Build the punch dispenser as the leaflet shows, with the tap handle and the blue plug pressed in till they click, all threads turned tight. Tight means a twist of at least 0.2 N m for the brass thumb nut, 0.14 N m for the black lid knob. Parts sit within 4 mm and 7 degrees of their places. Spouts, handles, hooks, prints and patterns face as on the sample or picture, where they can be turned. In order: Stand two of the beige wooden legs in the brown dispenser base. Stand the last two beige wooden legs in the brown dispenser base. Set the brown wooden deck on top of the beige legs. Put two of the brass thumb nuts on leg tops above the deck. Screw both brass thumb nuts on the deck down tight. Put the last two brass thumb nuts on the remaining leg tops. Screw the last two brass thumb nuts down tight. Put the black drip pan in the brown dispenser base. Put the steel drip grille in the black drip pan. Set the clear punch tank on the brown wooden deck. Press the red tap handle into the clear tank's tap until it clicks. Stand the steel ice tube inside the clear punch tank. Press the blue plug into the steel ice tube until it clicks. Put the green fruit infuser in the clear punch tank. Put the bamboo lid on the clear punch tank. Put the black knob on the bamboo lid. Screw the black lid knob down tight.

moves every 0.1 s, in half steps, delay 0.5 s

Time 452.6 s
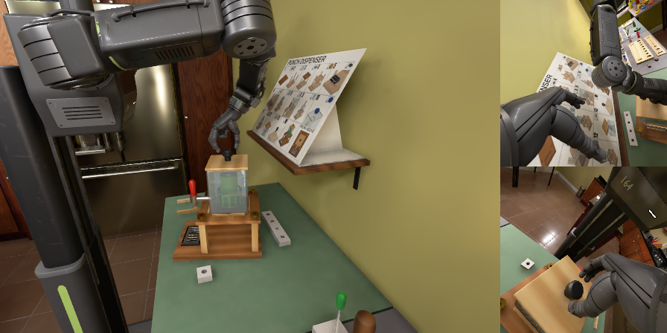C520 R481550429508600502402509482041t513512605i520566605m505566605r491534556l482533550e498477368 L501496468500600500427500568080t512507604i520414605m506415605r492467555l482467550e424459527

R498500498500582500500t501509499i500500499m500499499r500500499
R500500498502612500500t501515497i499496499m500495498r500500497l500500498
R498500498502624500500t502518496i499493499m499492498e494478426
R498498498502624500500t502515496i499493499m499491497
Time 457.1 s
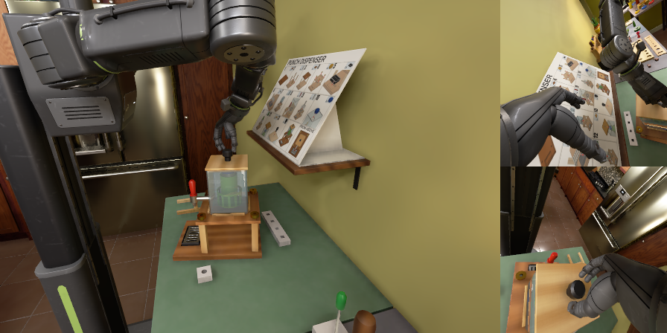C520 R482550429508599494421510561043t513511604i520567605m505567605r492534555l482533550e497480348 L501496468500600500427500568080t512507604i520414605m506415605r492467555l482467550e424459527

hold
hold
hold
hold
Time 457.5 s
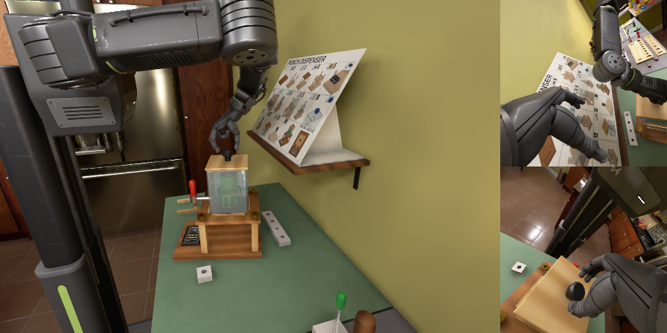C520 R481550429509600500400509496043t513511604i520567605m505567605r492534555l482533550e499481361 L501496468500600500427500568080t512507604i520414605m506415605r492467555l482467550e423459527

R498516498t500505500i500495500m501495500
R498528500t500511500i500490500m501490500
R498526500t500507500i500494500m500493500
R498512498t500506499m500498499l501500499
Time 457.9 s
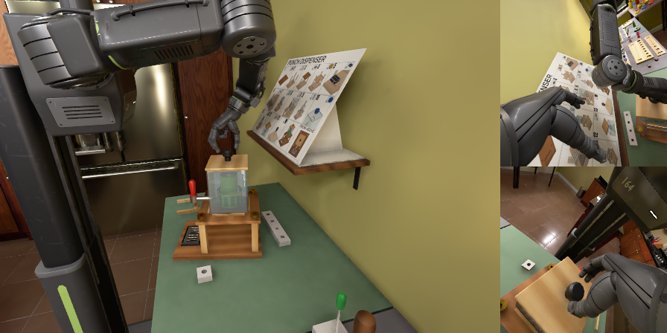C520 R481549429508600501402509481043t513511604i520567605m505567605r492534555l482533550e498477367 L500496468500600500427500568080t512507604i520414605m506415605r492467555l482467550e423459527

Rt500511497i499496499m499496498r500500498l501500498
R496500497500508498500t501517495i499493498m500493497
R496498497500544498500t501516496r500500497l501500498e500494478
R496498499500582498500t501512497i499494499m500493498l501500498e500488449
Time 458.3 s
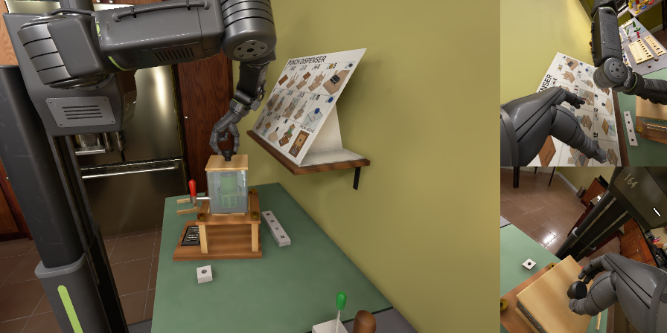C520 R481552429509600501402509482031t513517605i520560605m506561605r492534555l482533550e498478367 L500496468500600500427500568080t512507604i520414605m506415605r492467555l482467550e423459527

R498498500502612500500t501509498i499495499m500494499r500500498e497478432
R500498500502624500500t501511498r500500498l500500498
R500498498502624500500r500500498l500500498e488456437
R500498498502618500500t502513497i499494499m500493498r500500498
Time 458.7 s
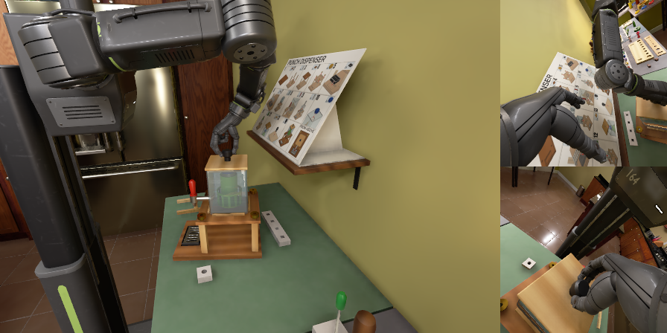C520 R481553429509600501402509484026t513521604i520559605m505560604r492534554l482533548e498479367 L501496468500600500427500568080t512507604i520414605m506415605r492467555l482467550e423459527

R502500498502610500500t502514497i499493499m499492498r500500498l500500498e484448468
R502498500502600500500t502515496m499491498r500500498e483448483
R502500500502588500500i499492498r500501498l500501499e483446503
R500500500502580500500e479436525
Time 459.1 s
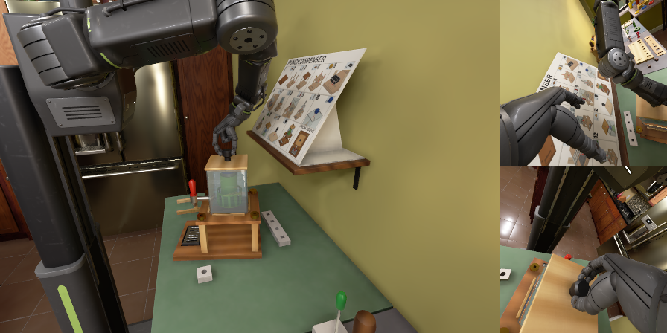C520 R481553429509599495411510544026t512521604i520559605m505560605r492534551l483533546e498476358 L500496468500600500427500568080t512507604i520414605m506415605r492467555l482467550e423459527

R498500498502572500500e484454519
R498500498502568500500e500506488
R500500498502566500500
R502500498502568498500
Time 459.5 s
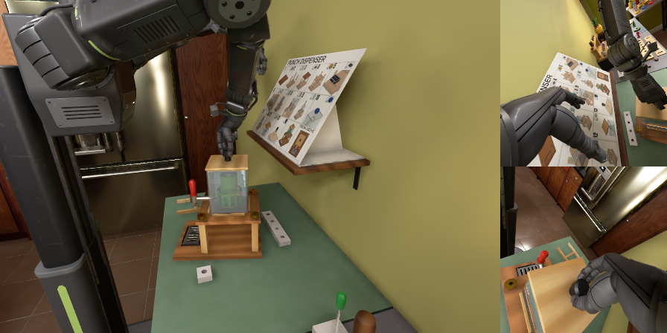C520 R481553429505599491454510588026t513521604i520559605m505560605r492533549l482533544e495467352 L500496468500600500427500568080t512507604i520414605m506415605r492467555l482467550e424459527

R502500498502572498500
R502498498502580498500e513562486
R502500498500590498500
R505500497500596498500
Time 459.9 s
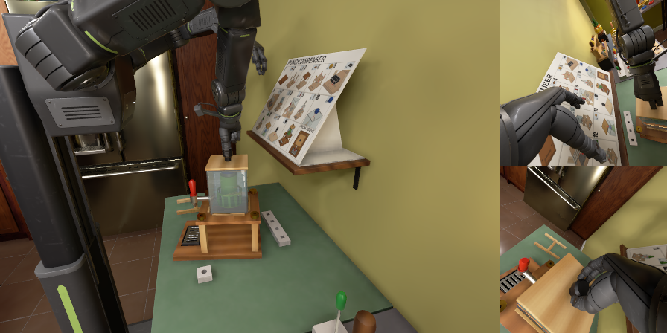C520 R481553429501600490493510599025t513521604i520558605m505560605r492534548l482534544e493460353 L500496468500600500427500568080t512507604i520414605m506415605r492467555l482467550e424459526

R503498496500578498500
R503498496502548498500
Rt499515496r500501499l500501499
Rt498513497i499493499m501493498
